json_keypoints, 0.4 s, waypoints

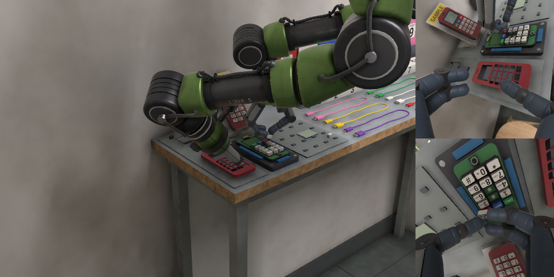R 423 55 38, 15 1 -99, 41 91 7, 3, tips 0 -10 130, 12 11 131, -12 8 130. L 397 221 83, 55 -66 -52, -80 -24 -54, 40, tips 0 29 130, 12 -28 131, -12 -28 131. Base. Camera -349 811 534, 72 -54 -42, -61 -79 -3
{"right": {"points": [405.2, 53.7, 157.0, 418.6, 44.3, 37.6, 427.9, 65.0, 39.2], "thumb": [0.0, -10.3, 130.3], "index": [11.5, 11.1, 130.8], "middle": [-11.5, 7.9, 130.3]}, "left": {"points": [331.1, 300.3, 145.5, 372.3, 214.0, 67.0, 420.8, 228.4, 99.9], "thumb": [0.0, 29.4, 129.9], "index": [11.5, -28.3, 130.8], "middle": [-11.5, -27.8, 130.8]}, "base": [0.0, 0.0, 0.000]}

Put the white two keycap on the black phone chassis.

{"right": {"points": [409.0, 86.1, 154.7, 413.6, 70.0, 35.5, 417.8, 89.6, 34.7], "thumb": [0.0, -8.7, 129.5], "index": [11.5, 8.3, 129.4], "middle": [-11.5, 7.4, 129.9]}, "left": {"points": [331.1, 301.1, 145.3, 372.3, 214.7, 66.9, 420.8, 229.1, 99.7], "thumb": [0.0, 29.7, 130.0], "index": [11.5, -28.4, 130.8], "middle": [-11.5, -27.6, 131.1]}}
